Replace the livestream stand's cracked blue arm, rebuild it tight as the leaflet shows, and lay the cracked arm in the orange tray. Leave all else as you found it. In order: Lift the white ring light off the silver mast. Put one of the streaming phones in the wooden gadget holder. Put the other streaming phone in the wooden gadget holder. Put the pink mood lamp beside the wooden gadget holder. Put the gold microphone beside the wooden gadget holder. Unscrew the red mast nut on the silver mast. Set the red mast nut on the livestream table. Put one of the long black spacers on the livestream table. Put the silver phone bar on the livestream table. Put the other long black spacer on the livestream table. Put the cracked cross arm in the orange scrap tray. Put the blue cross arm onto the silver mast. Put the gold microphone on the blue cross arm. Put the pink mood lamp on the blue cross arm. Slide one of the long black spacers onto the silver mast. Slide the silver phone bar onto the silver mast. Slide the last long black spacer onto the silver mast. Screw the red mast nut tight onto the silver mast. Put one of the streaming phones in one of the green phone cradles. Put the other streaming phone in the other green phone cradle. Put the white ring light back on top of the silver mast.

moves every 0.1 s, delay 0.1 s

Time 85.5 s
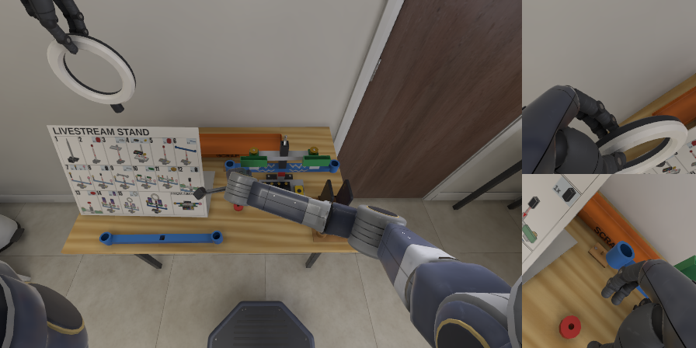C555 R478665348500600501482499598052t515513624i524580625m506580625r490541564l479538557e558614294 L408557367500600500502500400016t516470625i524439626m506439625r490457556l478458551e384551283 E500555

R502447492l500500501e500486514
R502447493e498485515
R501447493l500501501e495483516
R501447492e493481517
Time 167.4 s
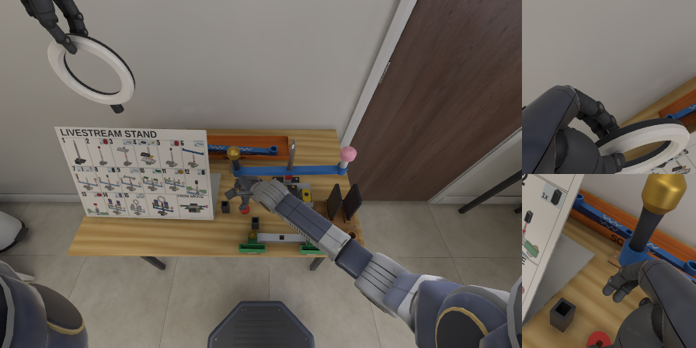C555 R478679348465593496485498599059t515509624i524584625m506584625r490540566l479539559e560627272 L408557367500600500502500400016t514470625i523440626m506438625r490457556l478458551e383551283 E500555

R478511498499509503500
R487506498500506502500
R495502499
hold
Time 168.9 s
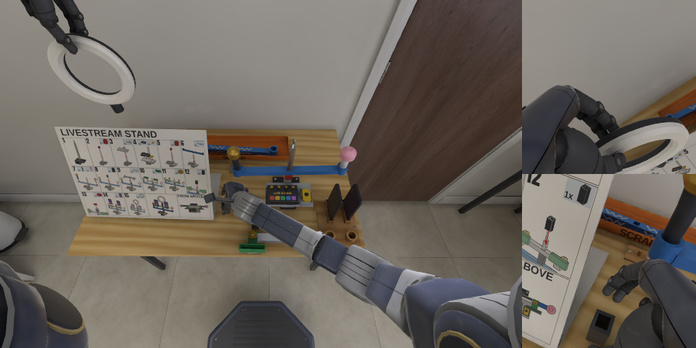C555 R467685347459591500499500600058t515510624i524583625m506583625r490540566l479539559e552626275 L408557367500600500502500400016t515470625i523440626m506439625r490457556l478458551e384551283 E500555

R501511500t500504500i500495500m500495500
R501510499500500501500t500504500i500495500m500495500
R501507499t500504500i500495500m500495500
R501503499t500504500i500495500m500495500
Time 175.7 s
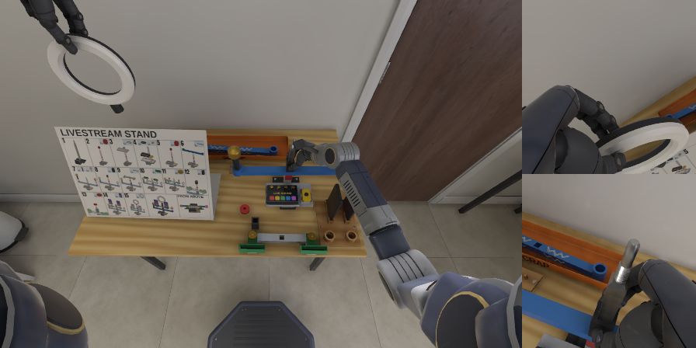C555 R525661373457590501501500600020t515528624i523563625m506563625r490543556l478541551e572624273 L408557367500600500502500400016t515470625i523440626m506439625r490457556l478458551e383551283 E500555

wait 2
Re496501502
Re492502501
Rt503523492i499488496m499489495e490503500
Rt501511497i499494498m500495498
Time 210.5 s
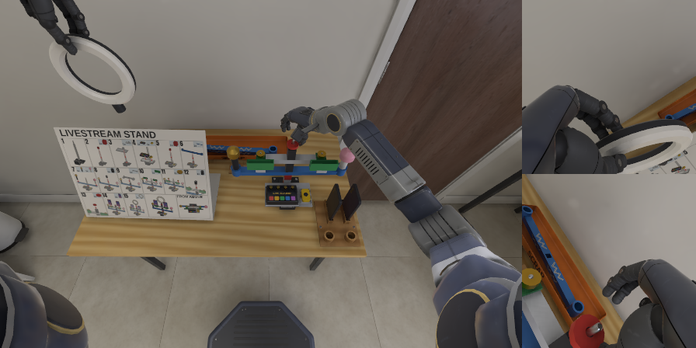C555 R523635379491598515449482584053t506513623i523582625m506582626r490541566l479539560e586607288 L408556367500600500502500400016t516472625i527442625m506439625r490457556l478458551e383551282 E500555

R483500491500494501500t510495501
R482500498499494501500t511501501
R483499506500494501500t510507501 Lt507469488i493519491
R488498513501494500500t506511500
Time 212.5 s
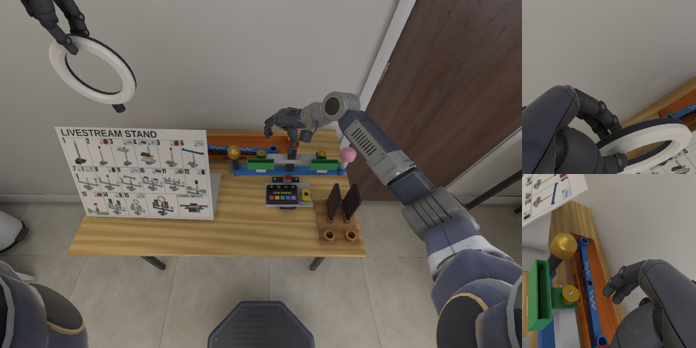C555 R512636378485599509418483555066t528501624i523582625m506582626r490541566l479539560e583603296 L408556367500600500502500400016t516472625i526441625m507439624r490457556l478458551e383551283 E500555

R518499512501494500500t490512500
R523502503501494500500t487503500 Lt507469488m499507497
R524503494500493500500t486494501
R520504486500493500500t484486501
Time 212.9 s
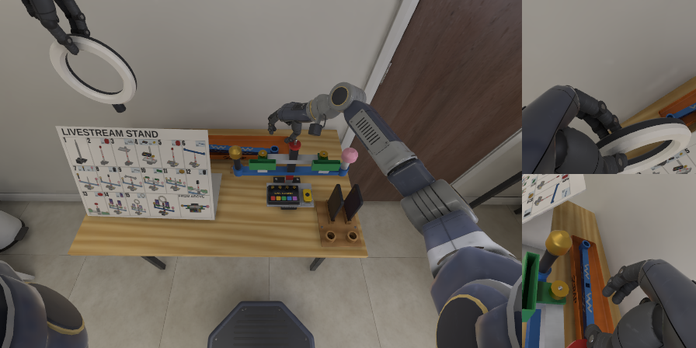C555 R517635381484598509414482548037t522529622i523582625m506582626r490541566l479539560e583600298 L408557367500600500502500400016t517472625i526441625m507439625r490457556l478458551e385551282 E500555

R512504480500493500500t489479502
R502503477499494500500t497476502e506504493
R493502480499494501500t505481501
R486500485499494501500t509489501
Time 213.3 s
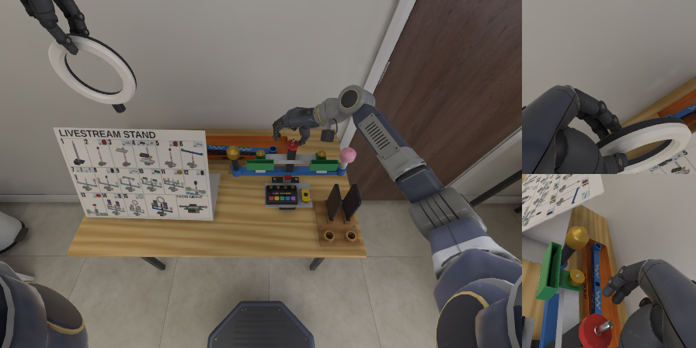C555 R519635375484598507410482540058t503509623i523582625m506582626r490541566l479539560e584601295 L408556367500600500501500400016t517471625i526441625m507439625r490457556l478458551e382551282 E500555

R482500491500494500500t511497501
R481500499500494500500t511503501
R483500507500494501500t508509501
R490500514500494501500t501513500
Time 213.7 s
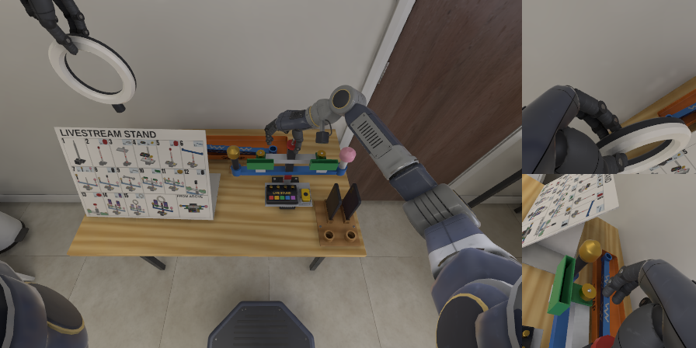C555 R513636373483598505407483532070t520497624i523582625m506582626r490541566l479539560e582601297 L408556367500600500502500400016t517471625i526441625m507439625r490457556l478458551e383551283 E500555

R498500518500494500500t494515500
R508499517501493500500t487515501
R517500513502493501500t482513501
R523503504501493500500t478502501
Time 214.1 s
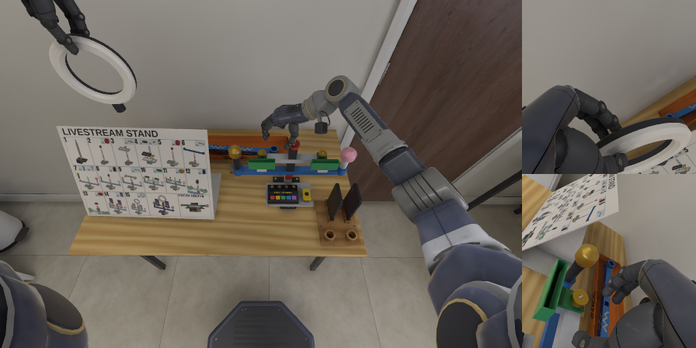C555 R513635379482598504405482524047t531520623i523582625m506582626r490541566l479539560e578597304 L408557368500600500502500400016t517471625i526441625m507439625r490457556l478458551e384551284 E500555

R526504495500493500500t481491500
R521504486500493501500t486483501
R512503480500493501500t494478502
R501501477500493500500t502481501e505504495
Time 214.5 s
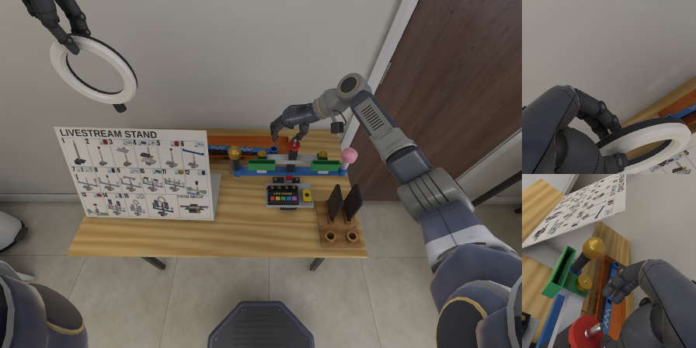C555 R519636375482598503403482515047t504520622i523582625m506582626r490541566l479539560e580596301 L408557367500600500501500400016t517471625i526441625m507439625r490457556l478458551e383551282 E500555

R492499480500494500500t508488501e502501498
R485499486499494500500t511495501
R482500492499494500500t513502502
R480500499499494501500t513508501
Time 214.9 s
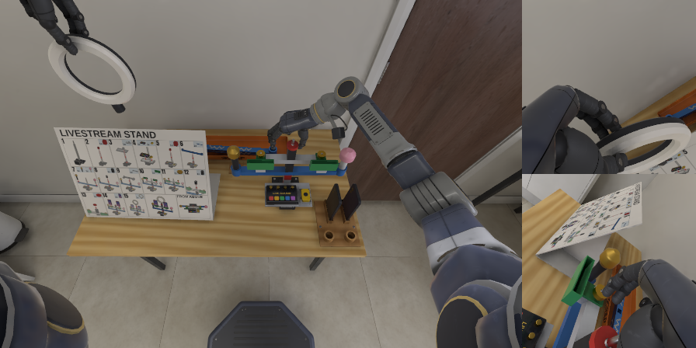C555 R517636371483599502402483506070t507497623i523582625m506582626r490541566l479539560e580597301 L408556367500600500502500400016t517471625i526441625m507439625r490457556l478458551e383551282 E500555

R481501506499494501500t509514501
R487501513500493501500t502519500
R494500516501493502500t495522500
R501499513501493502500t489525500
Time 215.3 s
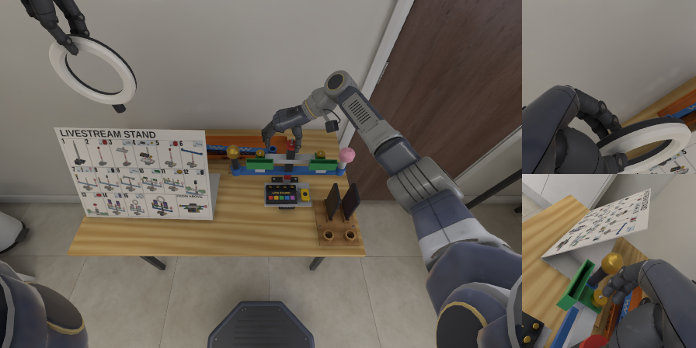C555 R513636374484599499401484498071t535496623i523582625m506582626r490541566l479539560e573593307 L408556367500600500502500400016t517471625i526441625m507439625r490457556l478458551e382551284 E500555

R506499509501493502500t483525500
R509498504501493502500t480524500
R511498498502493501500t477523500
R514497490502492501500t475520500
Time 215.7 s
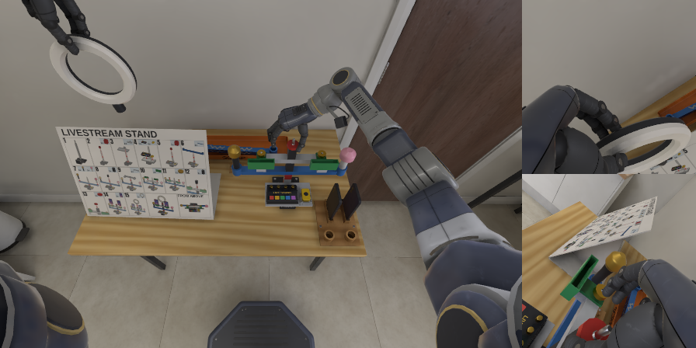C555 R519637374483598497402482490055t536512622i523582625m506582626r490541566l479539560e572590309 L408557368500600500502500400016t517471625i526441625m507439625r490457556l478458551e383551284 E500555

R515497486501493500500t475516499
R510498492501495496500t478511499
R504499501502497491500t477506497
R500499507503499489500t480501498 Li494519492m499506498
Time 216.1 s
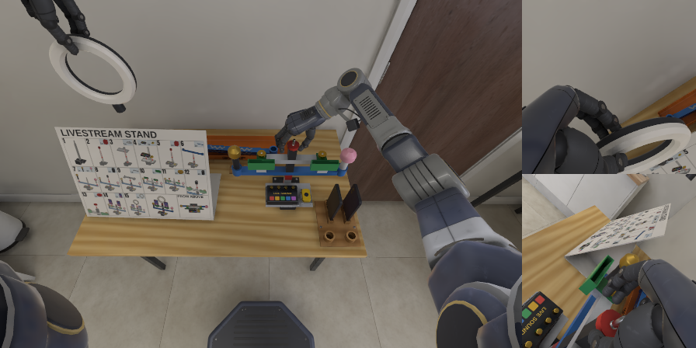C555 R524637370487599497402487483043t517524623i523582625m506582626r490541566l479539560e576591307 L408557367500600500502500400016t517471625i526441625m507439625r490457556l478458551e383551283 E500555

R500499508503500490500t484499498
R500499503501499493500t494498500 Lt506468487i495519492
Rt510490503
Rt515489503
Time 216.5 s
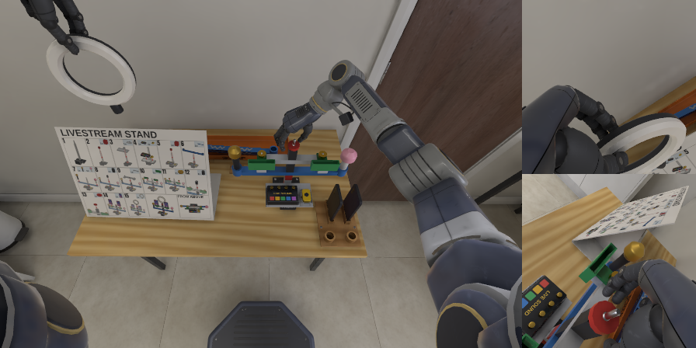C555 R524637373499600500402499482045t499522622i523582625m506582626r490541566l479539560e574588309 L408557367500600500502500400016t518470625i523439626m506440625r490457556l478458551e384551282 E500555

Rt513492502 Lt504470488m500507497
hold
Rt502498500
Rt501506500i500495500m501495500
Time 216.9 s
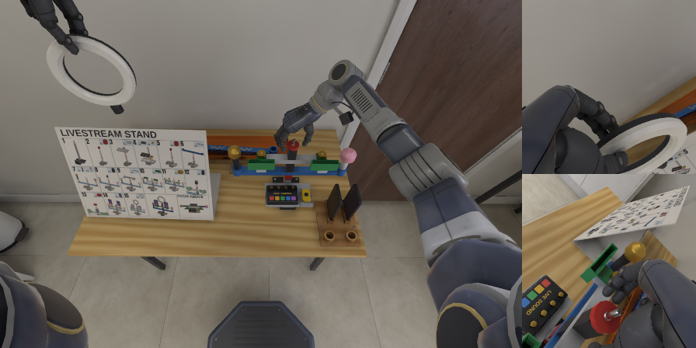C555 R524637373499600500402499482055t514512624i523582625m506582626r490541566l479539560e574587309 L408557367500600500502500400016t518470625i523439626m507439625r490457556l478458551e383551282 E500555

Rt501506500
Ri500495500m500495500 Lt503470488
R501500497t500504500i500495500m500495500
Rt500503500i500495500m500494500
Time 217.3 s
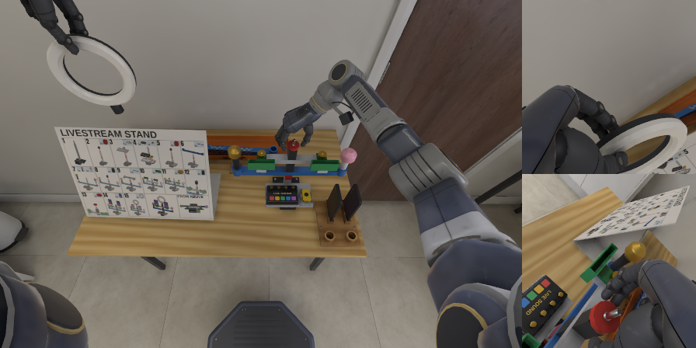C555 R524637373499600500402499482044t515518624i523577625m506576626r490541566l479539560e574587309 L408557367500600500502500400016t518470625i523439626m507439625r490457556l478458551e383551282 E500555

Rt500503500i500495500m500495500
R501499498t500504500i500495500m500494500
R501499497t500504500i500495500m500499500 Lt502470489i497520492
Rt500504500i500495500e502497501
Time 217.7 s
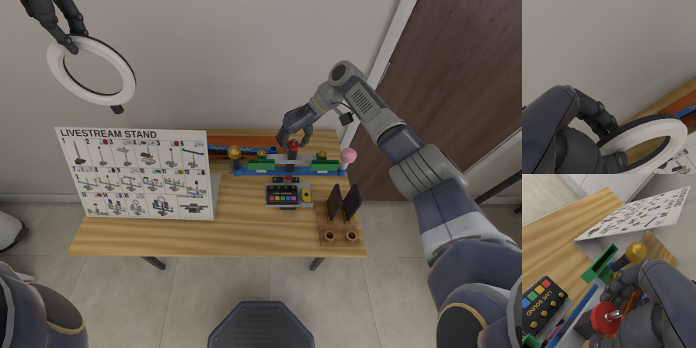C555 R524637373499600500402499482034t515522624i523571626m506571626r490541566l479539560e574588309 L408557367500600500502500400016t517470625i523439626m507439625r490457556l478458551e383551282 E500555

Rt500504500i500497500
Rt500504500i500500499
Rt500508498i500494498m500494498l500500499
Rt502524492i498485496m499486495r500500498l501501498
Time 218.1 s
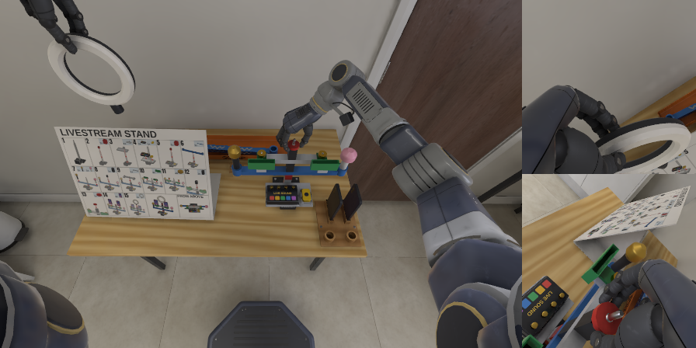C555 R524637372499600500402499482029t515526624i524569625m506571626r490541566l478539559e575587309 L408556367500600500502500400016t515470625i524439626m507438625r490457556l478458551e383551282 E500555

Rt504537484i497478493m499479491r500500497l501500497
Rt504538483i497479493m499479491l501501497
R501499499500507500500t503530489i498483495m500483494r500500497
R501499499500519500500t503528490i498484495m500484494r500500497l500500498
R501499499501527500500t503532487i497482494m499482493l500500498
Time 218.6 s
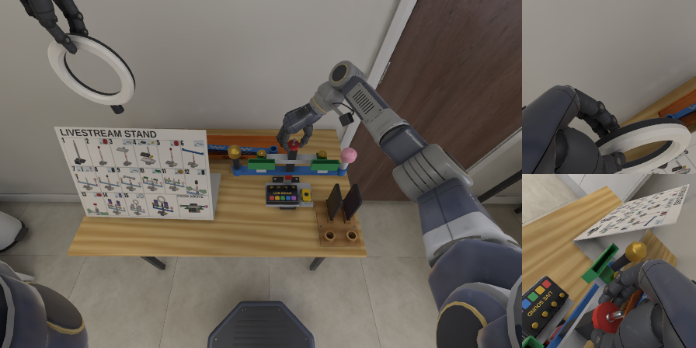C555 R524637372500600499401500486026t515527624i524567625m506570625r490541562l479540556e576588308 L408556367500600500502500400016t515470625i524439626m507438625r490457556l478458551e383551282 E500555

R501500499501530500500t503528489i497485495m499484494r500500497l500500498 Lt505471488
R502500499500530500500l500501498
R502499499500530500500t503532487i498482494m500482493r500501497l500501498e514511484
R502500499500530500500t504536484i498480493m499480492l500501498
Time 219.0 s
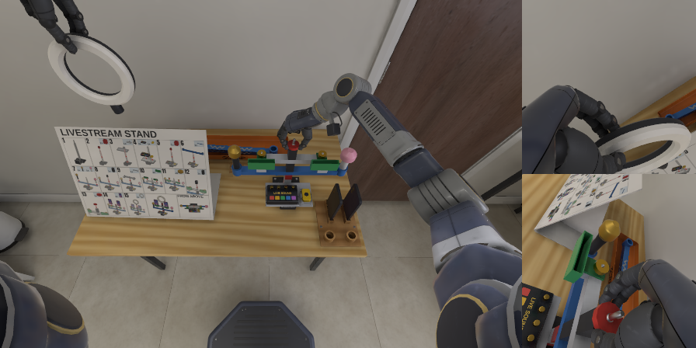C555 R524637373500600500404500529027t515527624i523567625m506570625r491541559l479540554e584596300 L408556367500600500502500400016t515470625i524439626m507438625r490457556l478458551e383551283 E500555

R502499499500530500500t505539481i497478492m499478490l500501498
R502499499500530500500r499501499
R502499500500531500500r499501499l500501499
R503499500500531500500e500505495
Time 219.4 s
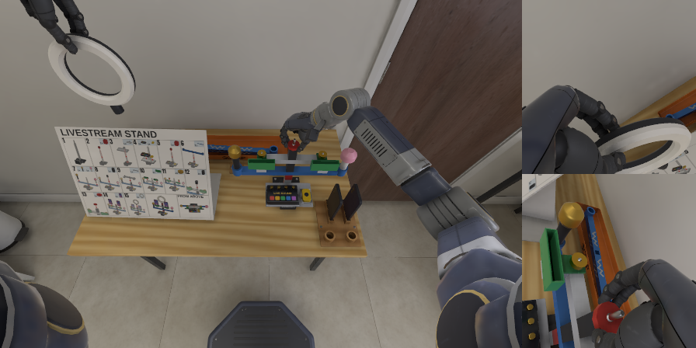C555 R524637372499600500426500568026t515527624i524567625m506570625r490542557l478541551e589601294 L408557367500600500502500400016t515470625i524439626m507438625r490457556l478458551e383551283 E500555

R503499499500530499500
R503499499500530499500
R504499499500531499500
R504499499500531499500
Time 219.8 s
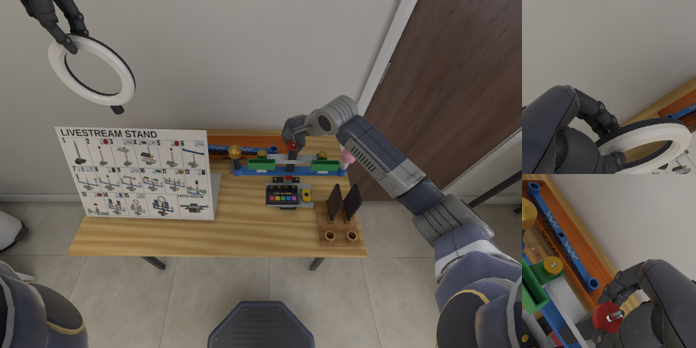C555 R524637372499600500463500593026t514527624i524567625m507570625r490542556l478542551e587604292 L408557367500600500502500400016t515470625i524439626m507438625r490457556l478458551e384551282 E500555

R505499499500531499500
R505499499500531500500e483499512 Lt506471488m499509496
R505499499499531499500
R506498499499527499500t510539482r500501499
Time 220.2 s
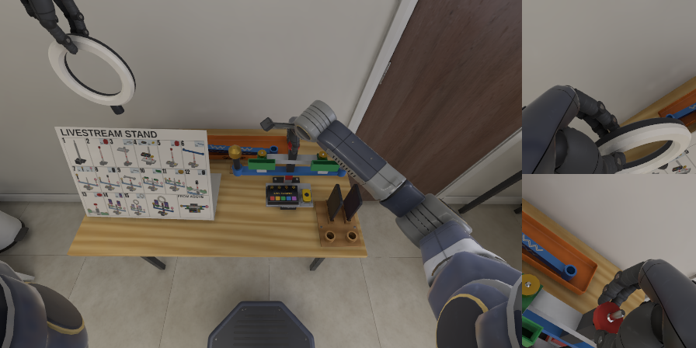C555 R524637372498600501507499600026t512527623i524566625m507571625r490542556l478542551e581606294 L408557367500600500502500400016t516470625i524439626m507438625r490457556l478458551e384551282 E500555

R506498498499519499500
R507498498499514499500
R507498497499512499500
R502499498500498500500t513540481
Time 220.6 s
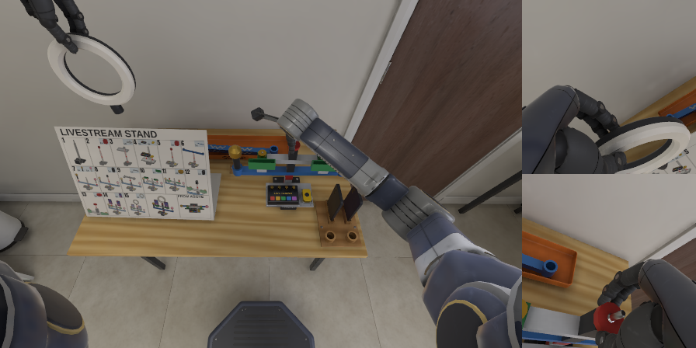C555 R524637372498600501535500593026t511527623i525566625m507571625r490543556l478542551e575605297 L408557367500600500502500400016t516470625i524439626m507438625r490457556l478458551e384551282 E500555

hold
hold
hold
hold
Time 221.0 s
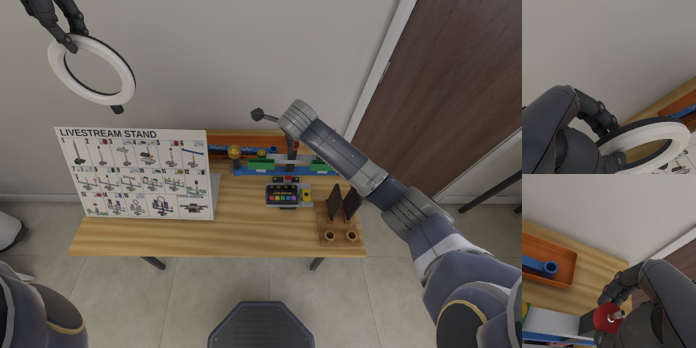C555 R523637373498600501533500594026t512527624i524566625m507571625r490543556l478542551e574605297 L408556367500600500502500400016t516470625i524439626m507438625r490457556l478458551e383551282 E500555

R502498498t509529489i497485495m499483494
Rt503509498i499496499m500495499
R502497497t500499500i500501500m500501500
R502495497t500498500i500502500m500502500
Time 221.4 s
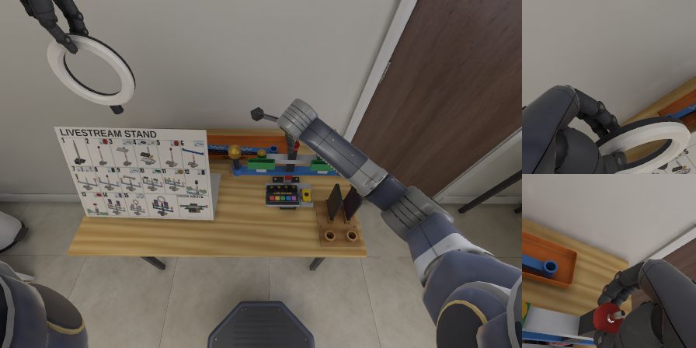C555 R523637373498600501533500594027t512526624i525566625m507571626r490543556l478542551e575605297 L408557367500600500502500400016t516470625i524439626m507438625r490457556l478458551e384551282 E500555

R502488498500500500500t500497500i500503500m500503500
R502479497500499500500t500496500i500503500m500503500r500500501
R506472494500492499500t501491500i499508500m499507500r500499502l500499501
R511469491500485499500t502493500i499507500m499504499r500498506l501498505e520490499
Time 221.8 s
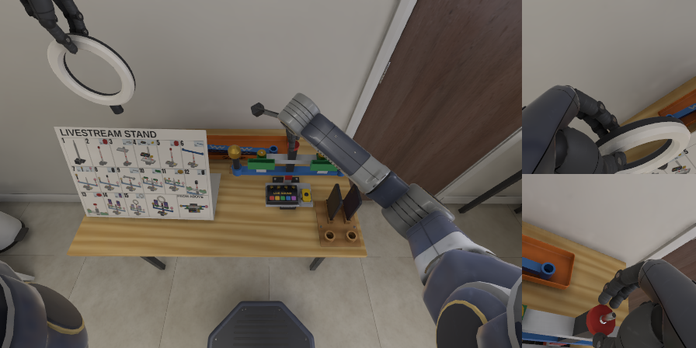C555 R524632372498600501533500594034t512523624i525570625m507575626r490543556l478542551e575604299 L408556367500600500502500400016t516470625i524439626m507438625r490457556l478458551e383551282 E500555

R516474488500479499500i499504500m499500500r500499504l500498504e527493492
R519482486501475499500m500498500r500497504l501498506e528499485
R519489485501474499500t501500501r500498504e527502480
R519492485501474499500l501500504
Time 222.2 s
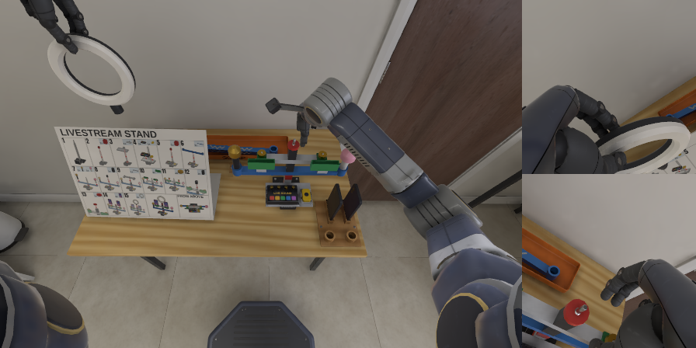C555 R530621368500600502504498600045t514516624i524577625m506577626r490541561l478539556e585602295 L408556367500600500502500400016t516470625i524439626m507438625r490457556l478458551e383551282 E500555

R519495485501474499500l500500502
R519498485500474498500r500501501
R519499485500474498500r500501501
R519500485501474499500r500501501
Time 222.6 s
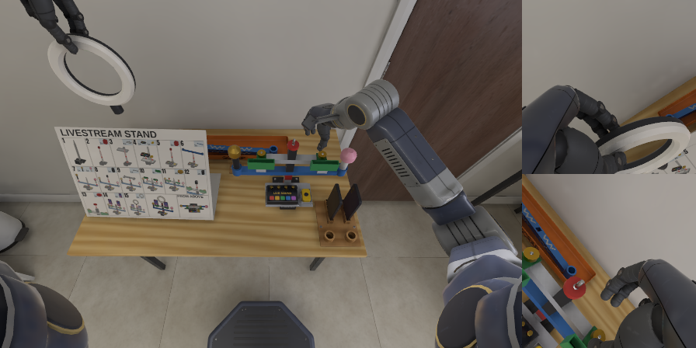C555 R537619362501600503465497594045t515516625i524577625m507577626r490539565l479539559e595603285 L408557367500600500502500400016t516470625i524439626m507438625r490457556l478458551e383551283 E500555

R519501485501474499500e516498483
R519501485501473499500r500500501
R520504485501473498500
R519507485501474498500
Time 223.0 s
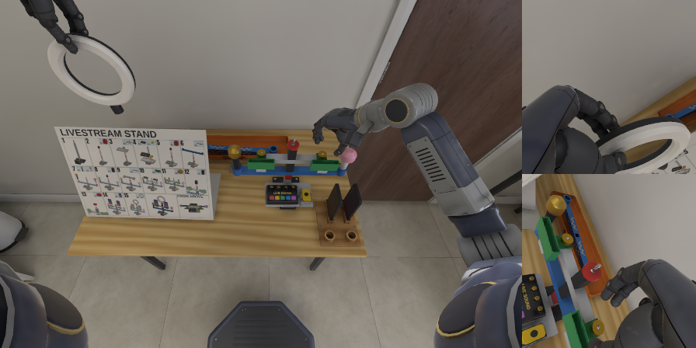C555 R547619355502600507427497569045t515516625i524577625m507577626r490540566l478539560e603603276 L408556367500600500502500400016t516470625i524439626m507438625r490457556l478458551e383551283 E500555

R519513485500474499500
R519519485500474499500
R517530486501476498500
R515540488501479498500e498507491 Lt504471489i496520491
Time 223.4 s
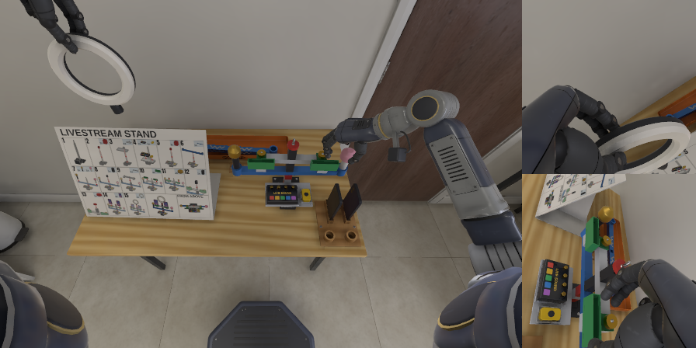C555 R554625350501600508408498540045t515516625i524577625m507577626r490540566l478539560e604603273 L408556367500600500502500400016t516470625i524439626m507438625r490457556l478458551e383551283 E500555

R513545490500482499500e496508492
R511546491500485499500e494509494
R509543491501487499500e494508496
R508536493501489499500
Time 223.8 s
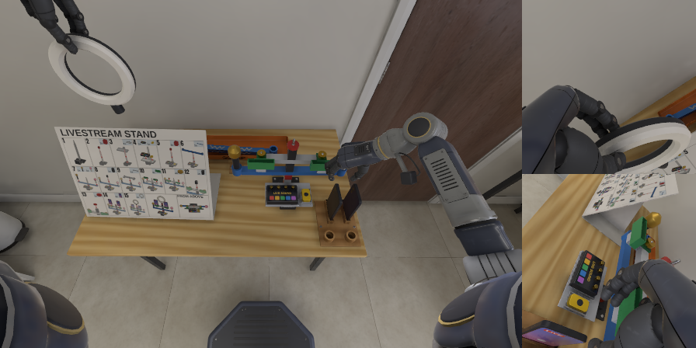C555 R559644346500600509401499513045t515516625i524577625m507577626r490540566l478539560e602607269 L408556367500600500502500400016t516470625i524439626m507438625r490457556l478458551e383551283 E500555

R506525495501493499500
R503515496500496499500
R502506498500498500500
R501501499500499500500
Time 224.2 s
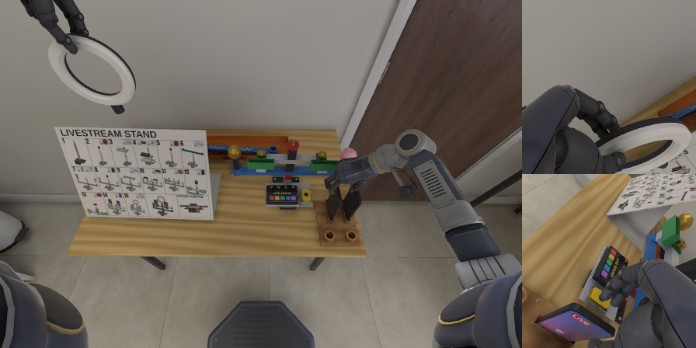C555 R562656344500600510400500501045t515516625i524577625m507577626r490540566l478539560e601610267 L408557367500600500502500400016t516470625i524440626m507438625r490457556l478458551e383551283 E500555

hold
hold
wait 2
R499499499
hold
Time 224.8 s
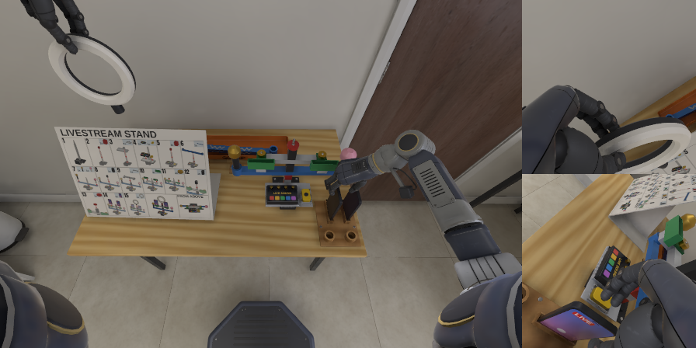C555 R562657344500600510400500500045t515516625i524577625m507577626r490540566l478539560e601610268 L408557367500600500502500400016t516470625i524440626m507438625r490457556l478458551e383551283 E500555

hold
hold
R500505500t500506500i500495500m500494500
R500512500
R500516499t500506500i500495500m500494500
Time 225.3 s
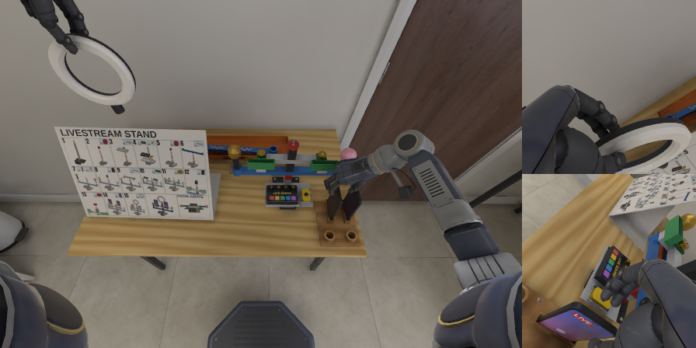C555 R562658344500600510400500500043t515518625i524575625m507576626r490540566l478539560e600610268 L408557367500600500502500400016t516470625i524440626m507438625r490457556l478458551e383551283 E500555

R500516499501499500500t500505500i500495500m500494500
R500514500t500505500i500495500m500494500 Lt506471489
R500511499t500505500i500495500m500494500
R500506499t500506500i500495500m500494500
